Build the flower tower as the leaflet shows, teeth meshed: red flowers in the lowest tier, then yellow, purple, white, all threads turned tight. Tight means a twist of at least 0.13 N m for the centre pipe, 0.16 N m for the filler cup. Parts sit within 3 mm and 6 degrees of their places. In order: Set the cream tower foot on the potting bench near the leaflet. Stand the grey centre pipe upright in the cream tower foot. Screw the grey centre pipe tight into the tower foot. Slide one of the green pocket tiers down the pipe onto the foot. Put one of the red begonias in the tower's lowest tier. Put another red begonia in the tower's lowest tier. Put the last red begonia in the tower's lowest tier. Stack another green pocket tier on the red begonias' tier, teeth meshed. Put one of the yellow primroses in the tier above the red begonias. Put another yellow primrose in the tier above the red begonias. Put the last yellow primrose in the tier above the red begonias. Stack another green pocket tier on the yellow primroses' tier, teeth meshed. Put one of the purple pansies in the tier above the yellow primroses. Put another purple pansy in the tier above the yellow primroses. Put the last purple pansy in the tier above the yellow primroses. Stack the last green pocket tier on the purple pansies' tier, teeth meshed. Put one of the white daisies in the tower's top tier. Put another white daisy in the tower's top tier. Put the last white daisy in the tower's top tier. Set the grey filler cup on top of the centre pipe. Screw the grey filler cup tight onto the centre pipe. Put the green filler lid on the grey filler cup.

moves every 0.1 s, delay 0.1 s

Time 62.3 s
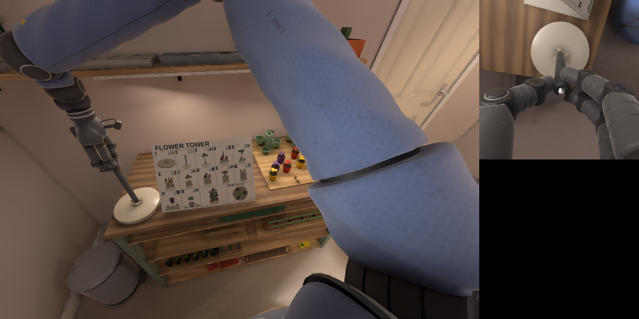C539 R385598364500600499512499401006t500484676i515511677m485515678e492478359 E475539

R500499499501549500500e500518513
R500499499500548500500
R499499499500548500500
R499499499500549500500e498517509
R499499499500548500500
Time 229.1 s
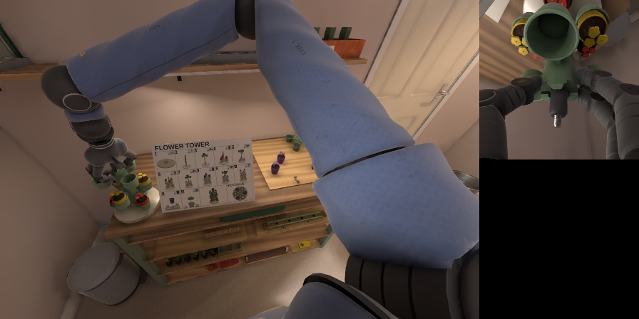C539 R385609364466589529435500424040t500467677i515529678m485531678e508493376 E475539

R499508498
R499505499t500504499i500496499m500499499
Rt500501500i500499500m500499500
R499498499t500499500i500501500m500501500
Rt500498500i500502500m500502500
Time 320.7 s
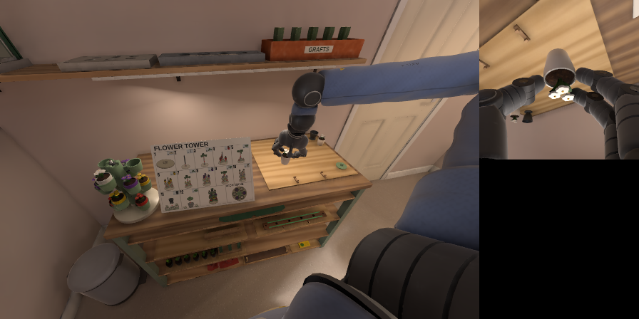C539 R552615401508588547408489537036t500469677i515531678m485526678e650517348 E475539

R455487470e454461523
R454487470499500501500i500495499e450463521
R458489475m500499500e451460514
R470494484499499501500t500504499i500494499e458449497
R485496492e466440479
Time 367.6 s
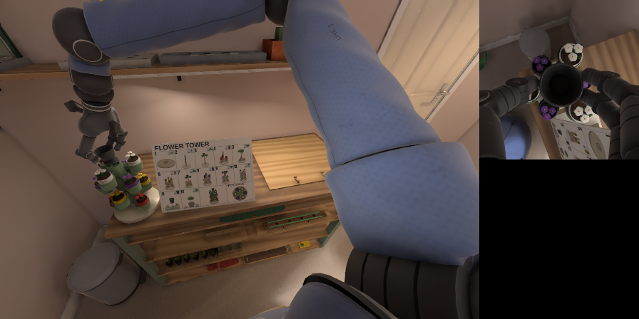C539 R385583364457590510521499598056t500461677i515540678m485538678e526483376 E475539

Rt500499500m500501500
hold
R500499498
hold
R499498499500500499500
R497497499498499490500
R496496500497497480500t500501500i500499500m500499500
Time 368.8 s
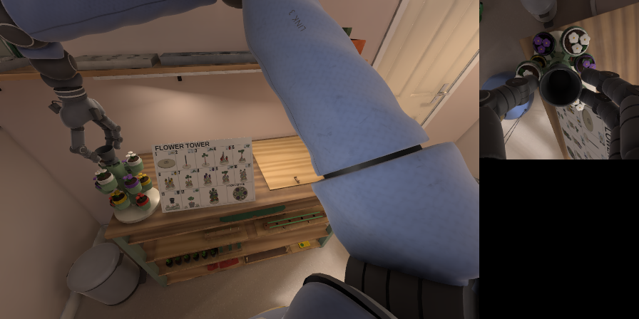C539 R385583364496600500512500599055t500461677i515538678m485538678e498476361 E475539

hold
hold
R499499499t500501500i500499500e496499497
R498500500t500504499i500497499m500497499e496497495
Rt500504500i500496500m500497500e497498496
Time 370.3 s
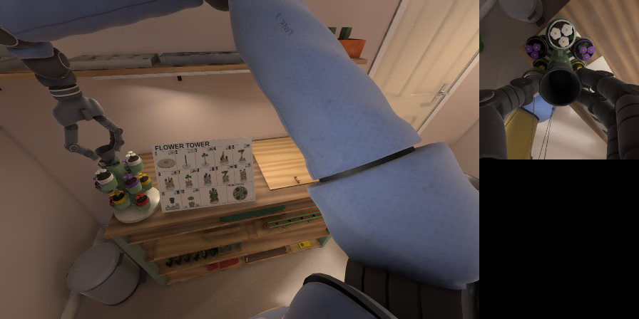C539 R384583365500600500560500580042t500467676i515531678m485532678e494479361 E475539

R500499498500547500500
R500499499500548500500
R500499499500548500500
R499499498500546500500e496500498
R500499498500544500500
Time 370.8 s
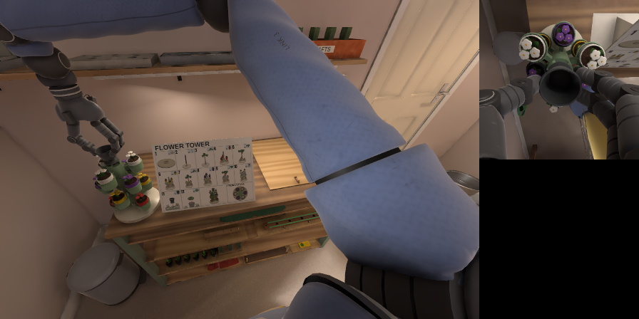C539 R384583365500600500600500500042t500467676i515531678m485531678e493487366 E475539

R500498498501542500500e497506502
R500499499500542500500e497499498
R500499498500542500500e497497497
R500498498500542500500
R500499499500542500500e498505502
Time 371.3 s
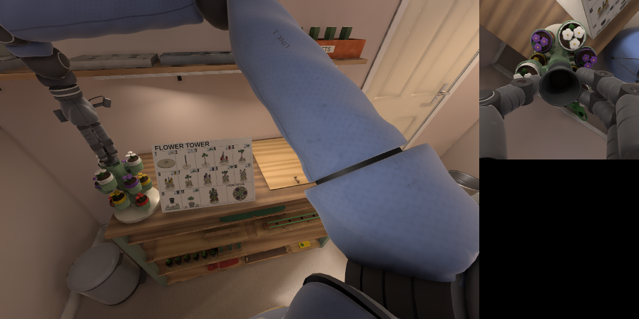C539 R384583365500600500567500426041t500467676i515531678m485531678e493485365 E475539

R500499499500543500500e498498498
R500498498500545500500
R499498498500546500500e499503501
R500499498500544500500e499498498
R500499498500542500500
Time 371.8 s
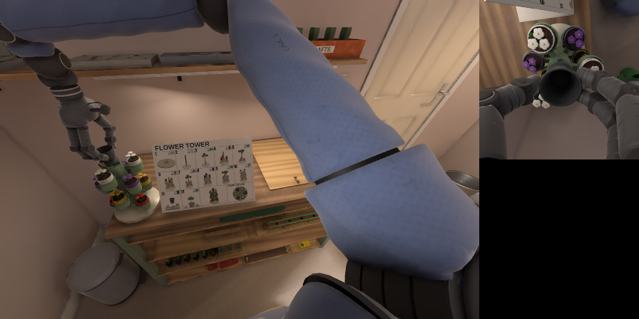C539 R385583365500600499480499402041t500467676i515531678m485532678e493486365 E475539

R499498498500542500500e500506503
R499499498500543500500e499498498
R499499498500542500500
R499498498500541500500e499506503
R499499499500542500500e499497498
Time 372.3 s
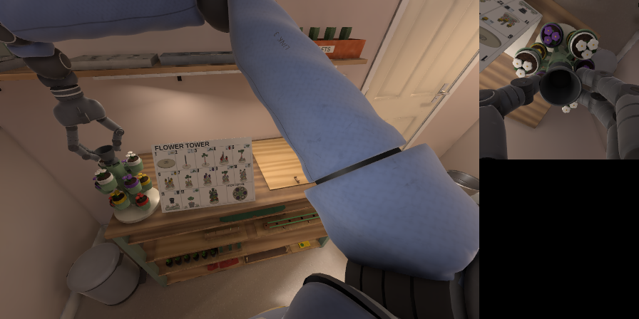C539 R385583365500600499415500448041t500467676i515531678m485531678e494487366 E475539

R499499498500545500500
R499499498501547500500e499505502
R499499499500545500500e500498498
R499499498500544500500
R499499499500543500500e499510505
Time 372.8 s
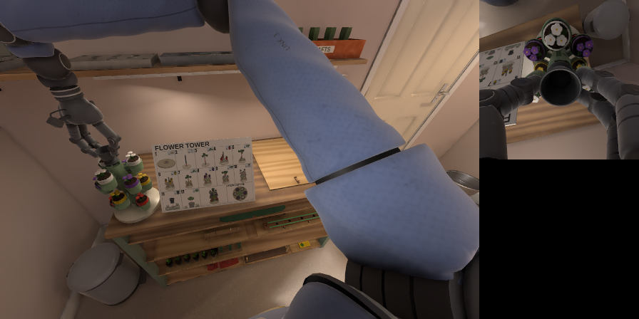C539 R385583364500600499403500523041t500467676i515531678m485531678e494486366 E475539

R499499499500542501500e500506503
R499499498501535501500e500495497
R499499499501518500500
R499499499500505500500
hold
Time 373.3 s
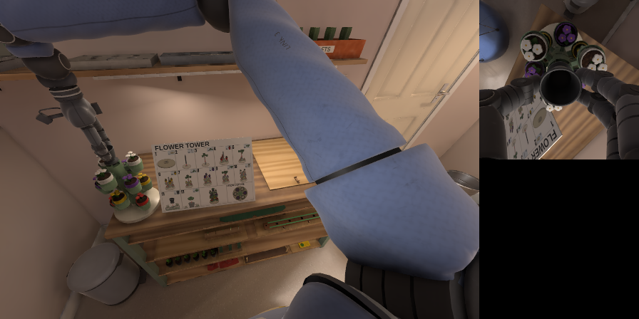C539 R384583364500600500437500578041t500467676i515531678m485531678e493486366 E475539

hold
R500498499500498500500t500505499i500496499m500497499e498495496
Rt500501500i500499500m500499500e499491494
R499499499501498500500t500499500i500501500m500501500e499492494
R500499499501494500500t500498500i500503500m500503500e499492494
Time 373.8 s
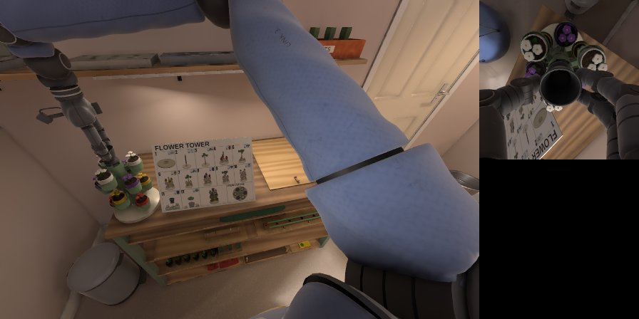C539 R385583364500600500436500577042t500467677i515531678m485532678e494484365 E475539

R500498499500477500500t500497500i500504500m500504500
R500498499500460500500e499488491
R500499499500453500500
R499498499500453500500e498486489
R499499499500452500500i500501500
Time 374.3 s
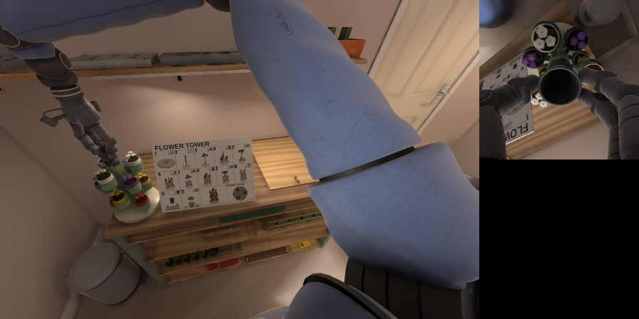C539 R385583365500600500406500534050t500463677i515535678m485535678e494477360 E475539

R499499499500451500500e497486487
R500499499500454500500e497491490
R500498499501458500500
R499499499500458500500
R499498499500455500500
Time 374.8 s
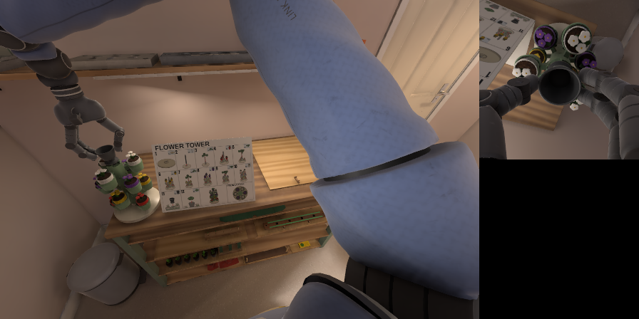C539 R385583365500600500415500448050t500463677i515536678m485536678e494470353 E475539

R499499499500452500500
R499499498500450500500e494485482
R499498498501450500500
R499498498501450500500
R499499498500451500500e493487481
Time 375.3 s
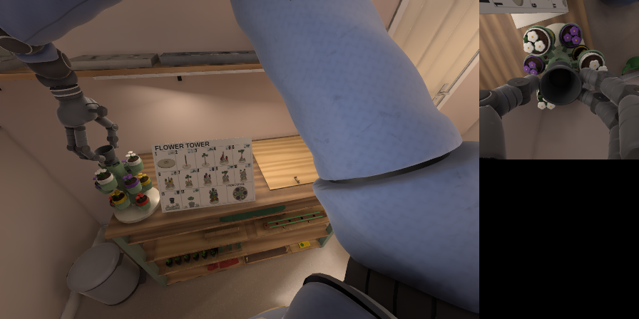C539 R384583365501600500492500400050t500463677i515536678m485536678e492461344 E475539

R499499500500450500500
R499499499500449500500
R499499498500450500500e493489480
R500498498500450500500
R499498498500450501500
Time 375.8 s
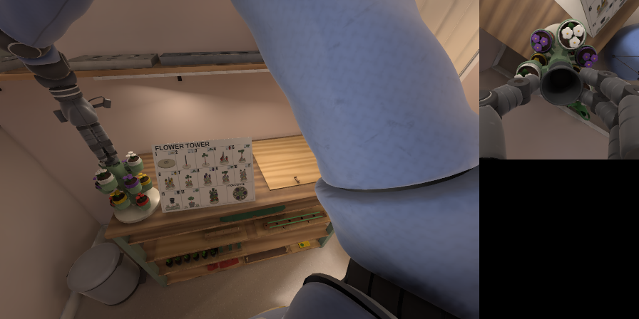C539 R384583365501600500577499436050t500463677i515536678m485536678e488453332 E475539

R499498498500450501500e492491479
R500499498500450500500
R500499498500451500500
R500499498500450500500
R500499499500452500500
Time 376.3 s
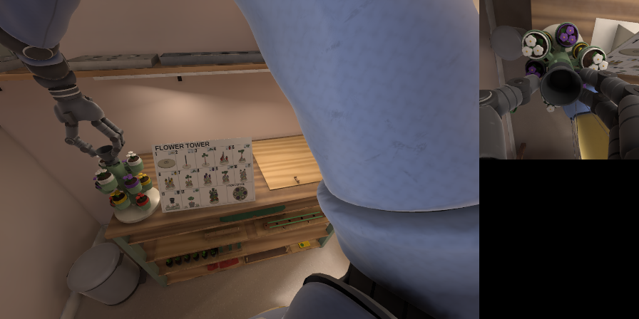C539 R384583365501600500596499529050t500463677i515536678m485536678e484448319 E475539

R500498499500456500500e497500496
R500498498500459500500e501502505
R501499499500460500500e500502503
R501499499500460500500e499502502
R500499498500467500500e499502502
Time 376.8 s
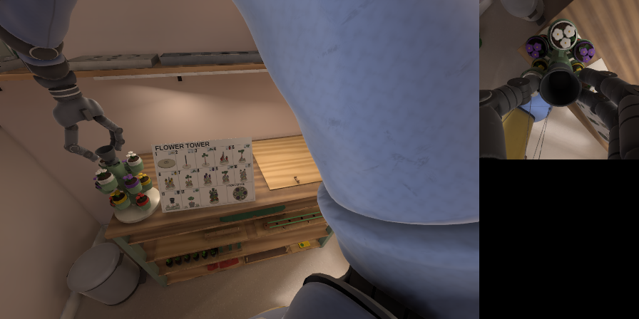C539 R384583365500600500541500591050t500463677i515536678m485536678e482446314 E475539

R500499498500483500500
hold
hold
Rt500505500i500495500m500495500
hold
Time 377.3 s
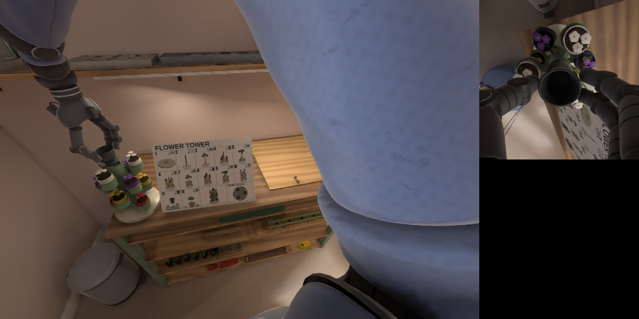C539 R384583365500600500512500599048t500464677i515535678m485535678e482446314 E475539

Rt500505500i500495500m500495500
Rt500500499i500495500m500501500
Rt500503499i500498499m500498499
Rt500507498i500497499m500495499
Rt500511497i500495498m500492498
Rt500510498
R500498499500508500500i500494499
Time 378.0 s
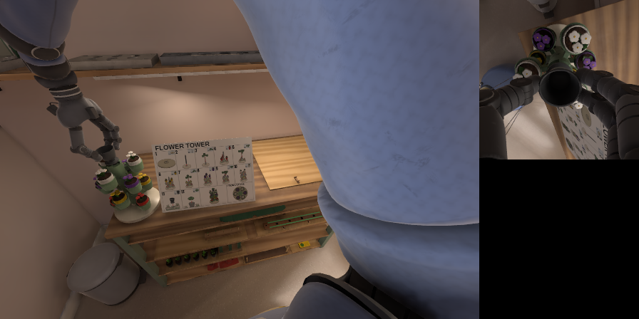C539 R384583365500600500512500599042t500467676i515530678m485532678e482446314 E475539

R499498499500528500500
R499498499500545501500
R500498500500551501500
R500498499500551500500
R499498499500550500500
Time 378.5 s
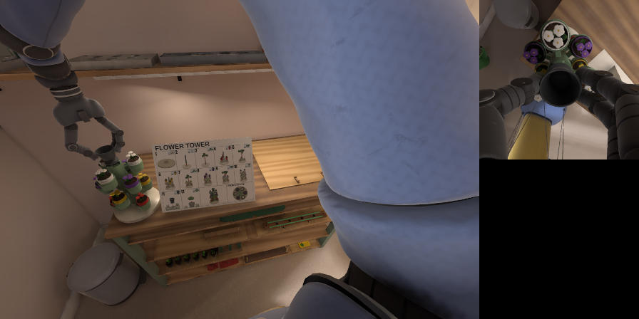C539 R384583365499600500573500569042t500467677i515530678m485533678e486448323 E475539

R499499499500550500500
R500499498500550500500
R500499498500551500500e502515521
R499499498500551500500
R499498498500551500500
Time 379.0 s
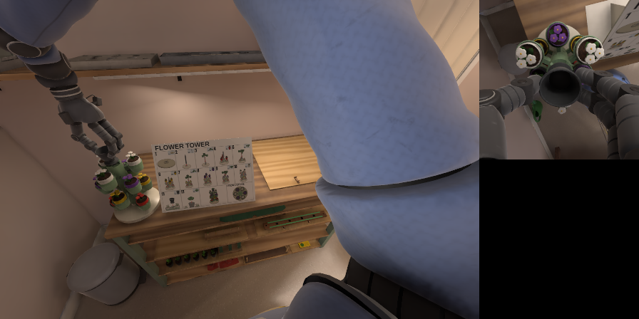C539 R384583365500600500597500478042t500467677i515530678m485533678e490455336 E475539

R499499498500551500500
R499499498500551500500e500518520
R499499498500550500500
R499499498500551500500
R499499498500551500500e499520518
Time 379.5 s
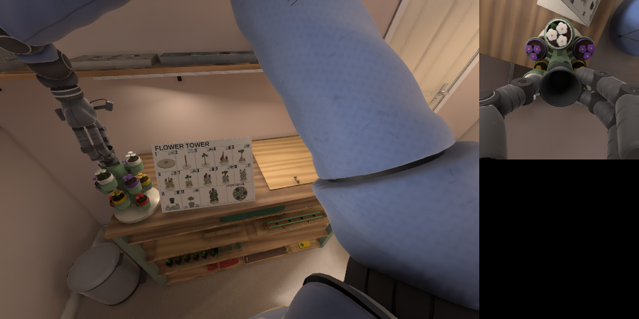C539 R385583365500600500535500406042t500467677i515531678m485533678e492464348 E475539

R499499498500551500500
R498499498500551500500
R498499498500550500500e498518514
R498499498500548500500
R498499498500548500500
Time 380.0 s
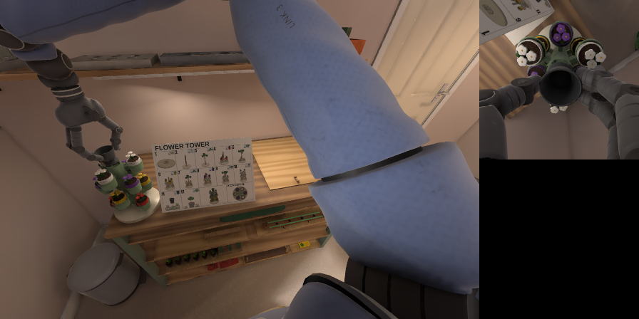C539 R385583365500600499441500419042t500467677i515531678m485533678e494474357 E475539

R499499499500549500500e498517511
R499499499500548500500
R498499499501548500500
R498499499500548500500e497516509
R499499499500549500500
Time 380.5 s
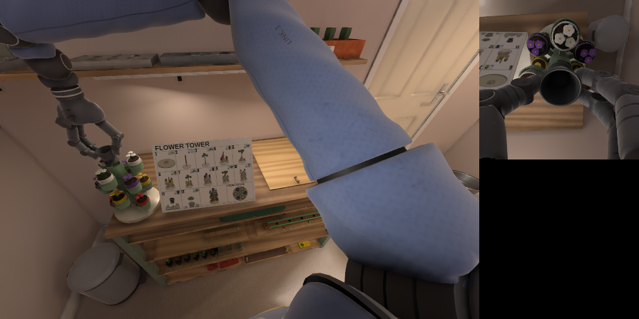C539 R385583365500600500400500500041t500467677i515530678m485532678e494483364 E475539

R499499499500547500500
R499499499501529500500
R499499499501510500500
hold
hold
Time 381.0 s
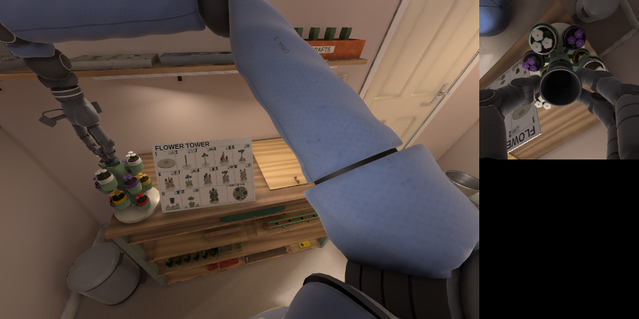C539 R385583365500600500415500552041t500467677i515530678m485532678e494489367 E475539

Rt500505499i500497499m500497500e499495496
R499499499500498500500t500501500i500499500m500499500e499491494
R499499499500497500500t500499500i500501500m500501500e499495496
R499499500500493500500t500497500i500503500m500503500
R499499500500477500500t500497500i500504500m500504500
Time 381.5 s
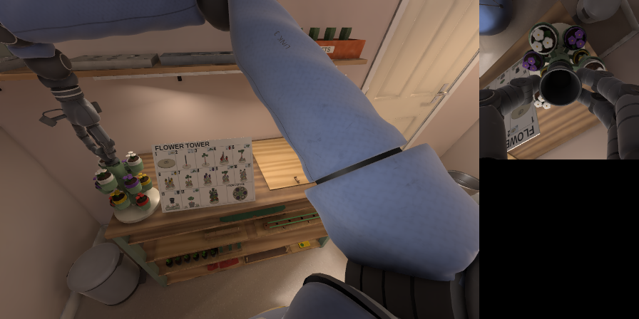C539 R385583365500600499413500550044t500466677i515532678m485533678e494486366 E475539

R499499499500460500500m500503500e500490493
R499499498500453500500t500499500m500501500
R499498498500452500500i500502500
R499498499500453500500i500501500e499487490
R500499499500452500500
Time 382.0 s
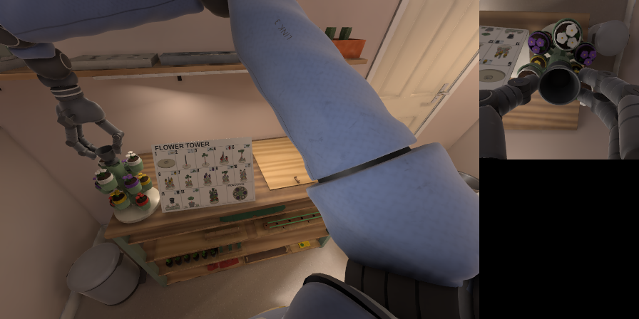C539 R385583365500600499406500465050t500463677i515536678m485536678e494478360 E475539

R499499499501451500500e498486488
R499499499501451500500
R499498498500450500500e497484485
R499499499500449500500
R499498499500450500500
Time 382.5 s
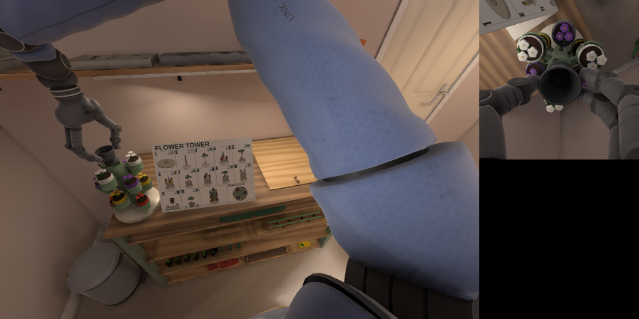C539 R384583365501600500476500403050t500463677i515536678m485536678e493469352 E475539

R499499499500450500500e496485483
R499499498500450500500
R499498498500450500500
R499498498500450500500e495485481
R500499498500450500500
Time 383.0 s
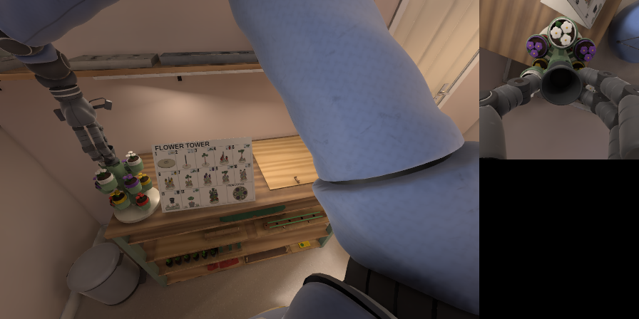C539 R384584365501600500567499426050t500463677i515536678m485536678e490460341 E475539

R499498498501450501500
R499499498500450501500
R500499499500450500500e492489478
R500498499500451500500
R499498498500450500500
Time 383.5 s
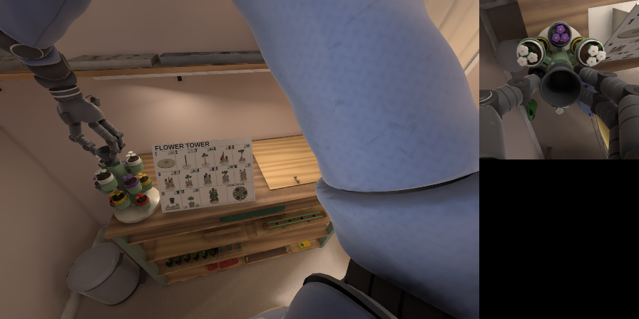C539 R384583365501600500599499514050t500463677i515536678m485536678e487452329 E475539

R500498498500449500500
R500499498500450500500
R500499498500450501500
R500499498500453501500
R501499499500458500500
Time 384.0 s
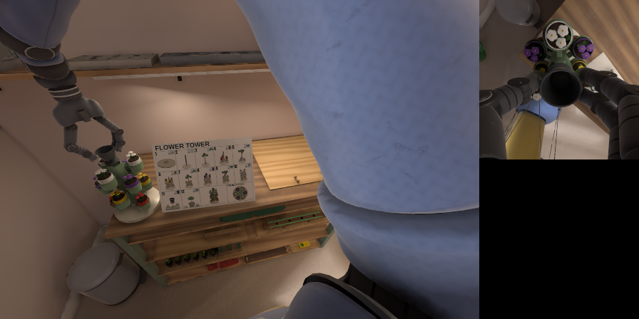C539 R384583365500600500552500585050t500463677i515536678m485536678e484447319 E475539

R500499499500465500500e494500494
R500499499500481500500
R500499499500494500500
hold
Rt500506500i500494500m500495500
